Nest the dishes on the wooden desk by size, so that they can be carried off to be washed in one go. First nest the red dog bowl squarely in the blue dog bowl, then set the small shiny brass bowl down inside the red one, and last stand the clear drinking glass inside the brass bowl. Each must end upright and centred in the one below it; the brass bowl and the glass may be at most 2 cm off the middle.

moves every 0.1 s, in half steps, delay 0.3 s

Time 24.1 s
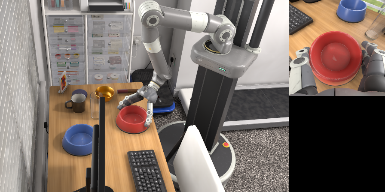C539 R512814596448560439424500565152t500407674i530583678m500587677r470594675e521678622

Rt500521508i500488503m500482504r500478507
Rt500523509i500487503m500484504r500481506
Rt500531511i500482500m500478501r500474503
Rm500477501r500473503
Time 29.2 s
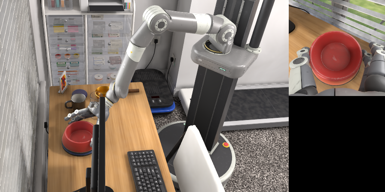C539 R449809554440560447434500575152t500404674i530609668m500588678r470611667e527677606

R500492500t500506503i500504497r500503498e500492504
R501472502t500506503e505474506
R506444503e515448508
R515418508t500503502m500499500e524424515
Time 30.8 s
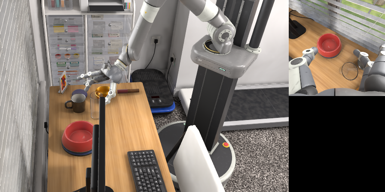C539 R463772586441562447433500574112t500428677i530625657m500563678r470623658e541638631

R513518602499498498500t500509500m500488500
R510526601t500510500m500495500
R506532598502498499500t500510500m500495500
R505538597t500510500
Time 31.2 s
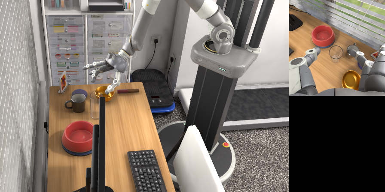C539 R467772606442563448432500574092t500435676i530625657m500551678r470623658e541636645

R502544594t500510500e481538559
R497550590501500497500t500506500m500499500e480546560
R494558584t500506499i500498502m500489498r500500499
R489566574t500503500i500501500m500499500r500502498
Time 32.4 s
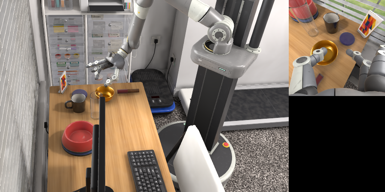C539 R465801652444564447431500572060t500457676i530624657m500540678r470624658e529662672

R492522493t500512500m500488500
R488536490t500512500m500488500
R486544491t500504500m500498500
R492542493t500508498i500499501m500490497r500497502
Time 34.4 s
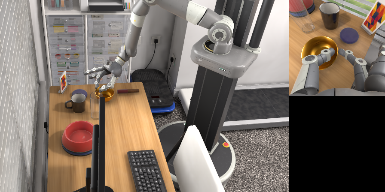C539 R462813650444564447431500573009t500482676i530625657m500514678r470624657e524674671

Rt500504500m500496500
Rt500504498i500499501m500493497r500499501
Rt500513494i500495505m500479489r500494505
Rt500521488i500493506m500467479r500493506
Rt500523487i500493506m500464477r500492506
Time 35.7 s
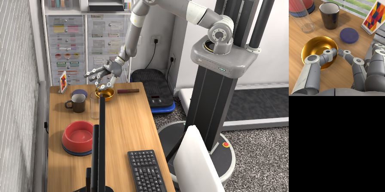C539 R462813650444564447431500573000t500488674i530610669m500508677r470609669e524674671

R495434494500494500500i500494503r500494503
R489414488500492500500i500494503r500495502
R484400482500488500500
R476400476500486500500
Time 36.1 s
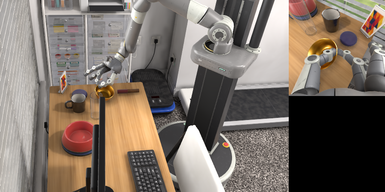C539 R462807650446564446430500571000t500488675i530602673m500507677r470601674e526667670

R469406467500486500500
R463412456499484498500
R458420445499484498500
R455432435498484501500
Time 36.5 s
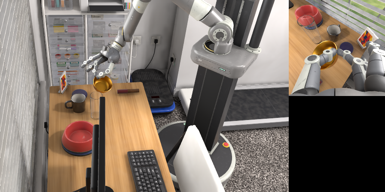C539 R458785646450565442424499565000t500488675i530595676m500507677r470595676e532653665

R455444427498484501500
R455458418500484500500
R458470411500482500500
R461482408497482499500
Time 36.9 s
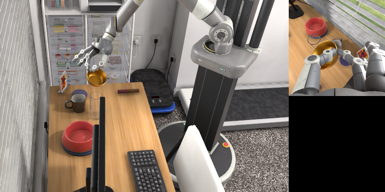C539 R449768634457565437417500555000t500488675i530595676m500507677r470595676e535645656

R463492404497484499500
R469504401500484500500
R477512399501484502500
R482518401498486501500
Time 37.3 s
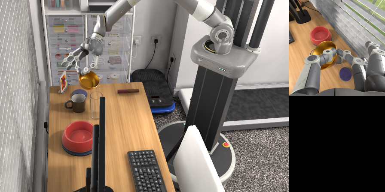C539 R441762617465565432411500545000t500488675i530595676m500507677r470595676e533648648

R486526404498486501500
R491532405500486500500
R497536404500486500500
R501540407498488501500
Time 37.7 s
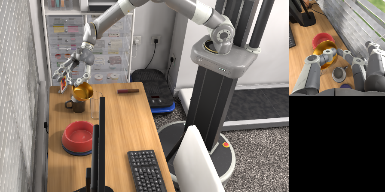C539 R435764592476565428405500532000t500488675i530595676m500507677r470595676e528656638

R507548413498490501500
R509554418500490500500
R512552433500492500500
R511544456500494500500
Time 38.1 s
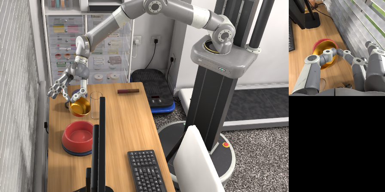C539 R434773571484564425402500521000t500488675i530595676m500507677r470595676e523668629

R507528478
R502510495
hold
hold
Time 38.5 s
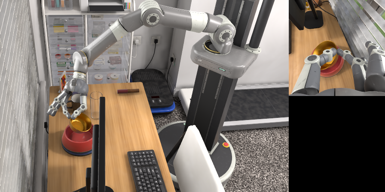C539 R437784556489565424401500514000t500488675i530595676m500507677r470595676e521679622

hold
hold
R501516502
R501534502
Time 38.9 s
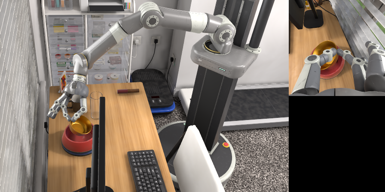C539 R437786555489565424401500514000t500488675i530595676m500507677r470595676e521680622

R501546502
R498542501
R501534502
R500524500
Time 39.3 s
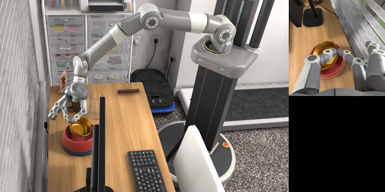C539 R437790555489565425401500514000t500488675i530595676m500507677r470595676e520683622

R500520500
R502520499
R503520501
R503518501
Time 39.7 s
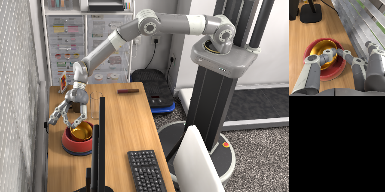C539 R437798555489564424401500514000t500488675i530595676m500507677r470595676e519690622

R500510500
hold
hold
R502502499t500517491m500473485
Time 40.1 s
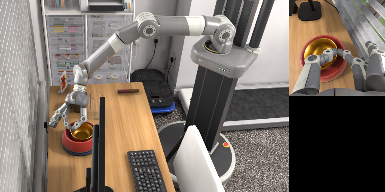C539 R437802555489564424401500515000t500488674i530595676m500508677r470595676e519694623

Rt500506498m500490496
Rt500499500m500501500
Rt500498500m500502500
Rt500496500m500502499
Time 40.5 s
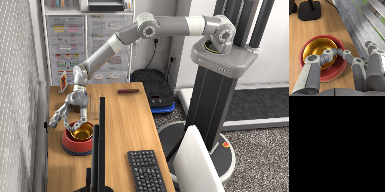C539 R437802555489564424401500515000t500488674i530595676m500508677r470595676e519694623

R500498500t500496500m500502499
hold
Rt500499500
hold
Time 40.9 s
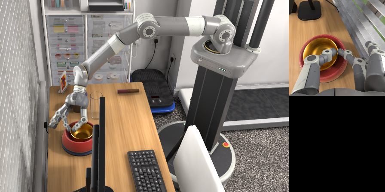C539 R437803555489564424401500515003t500486675i530595676m500512678r470595676e519694623

Ri500504498m500502500r500504498
Rt500499501i500516491m500503501r500515492
Rt500498501i500517491m500503501r500520489
Ri500516490m500503501r500520488
R500496500t500498500i500515489r500514490
R499478503500504500500i500510492r500508493
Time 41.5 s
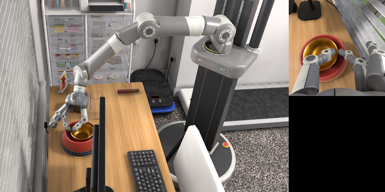C539 R437803555489565424401500515007t500484675i530599674m500514677r470599674e519694623

R500454509498510501500t500496500i500508494m500505500r500505496
R500430527498518501500t500488500i500505496m500512500r500504496
R501416545498524501500t500480500m500520500r500503497
R506420564496528502500t500474500i500501498m500526500r500502498
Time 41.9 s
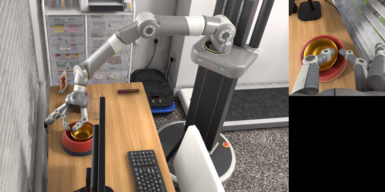C539 R437801555488564425401500516011t500482675i530619662m500516678r470619662e519692623

R515432580496532502500t500471500i500502498m500528500e529398543
R525448591496534502500t500477500i500504497m500522500r500502499
R535460592496534502500
R548474592498536501500t500492500i500503497
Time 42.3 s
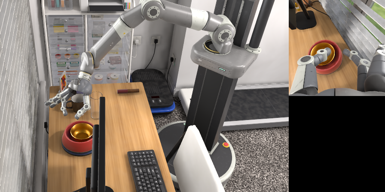C539 R437784565474563427406499533045t500466676i530622659m500534678r470623658e522670630

R558482589496536502500
R571492580496534500500
R581500573496534500500
R588506560496530502500
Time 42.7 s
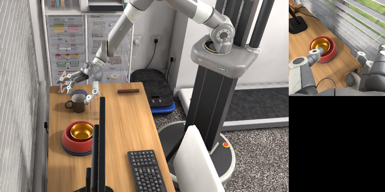C539 R443775586453560435418499558088t500444676i530625657m500555678r470625657e530651640

R588514547498526501500
R567526528498520501500
R540530511498514501500
R516522501
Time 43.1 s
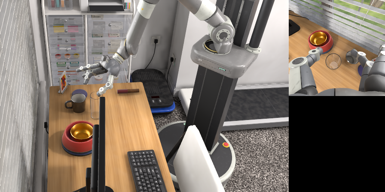C539 R461774603438558448436500576089t500443676i530625657m500555678r470625657e538641641

R505508497
R502500499500500500500
hold
R496502497
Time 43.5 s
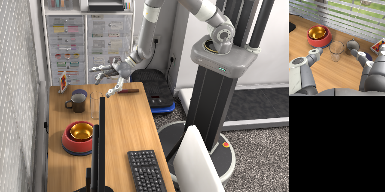C539 R471779607432557455445500583090t500443676i530625657m500555678r470625657e537642638

R490512494
R483526489
R477540483e474540493
R474550480e469548493
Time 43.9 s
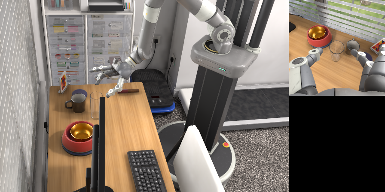C539 R471779607432557455445500583090t500443676i530625657m500555678r470625657e537642638

R476550485e470548491
R484546490e474544489
R493536495e480534492
R499526498e487524498
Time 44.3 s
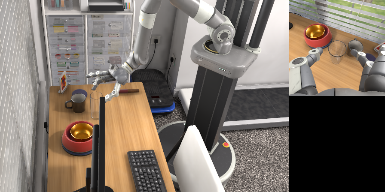C539 R466787603432557454444500583090t500443676i530625657m500555678r470625657e531650636

R500512500
hold
hold
hold
